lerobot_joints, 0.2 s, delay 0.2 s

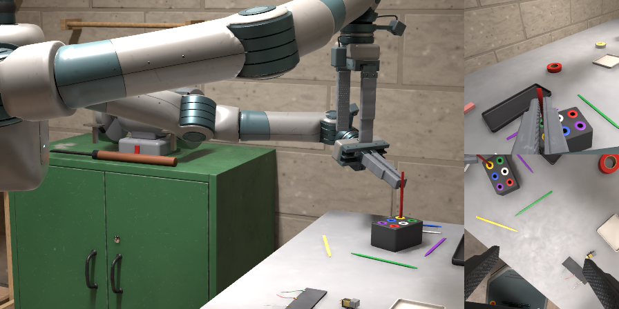R joints 100 19 -83 69 -85 103 -128, 714 -111 280, 0 0 -100, 0 -100 0, 128. L joints 68 19 -55 39 123 -58 102, 884 77 132, 33 -88 -34, -94 -35 0, 6. Torso joints 717. Camera 243 -1498 510, 16 97 -19, 99 -17 0
{"right_j1.pos": 100.3, "right_j2.pos": 18.7, "right_j3.pos": -82.6, "right_j4.pos": 69.0, "right_j5.pos": -84.7, "right_j6.pos": 103.4, "right_j7.pos": -128.4, "right_grip.pos": 100, "left_j1.pos": 68.0, "left_j2.pos": 19.0, "left_j3.pos": -54.9, "left_j4.pos": 38.6, "left_j5.pos": 122.7, "left_j6.pos": -58.5, "left_j7.pos": 101.8, "left_grip.pos": 5, "t1.pos": 717.2}

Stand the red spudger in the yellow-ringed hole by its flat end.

{"right_j1.pos": 100.3, "right_j2.pos": 18.7, "right_j3.pos": -82.6, "right_j4.pos": 69.0, "right_j5.pos": -84.7, "right_j6.pos": 103.4, "right_j7.pos": -128.5, "right_grip.pos": 100, "left_j1.pos": 68.1, "left_j2.pos": 18.9, "left_j3.pos": -54.8, "left_j4.pos": 38.2, "left_j5.pos": 122.8, "left_j6.pos": -58.6, "left_j7.pos": 101.6, "left_grip.pos": 19, "t1.pos": 717.2}
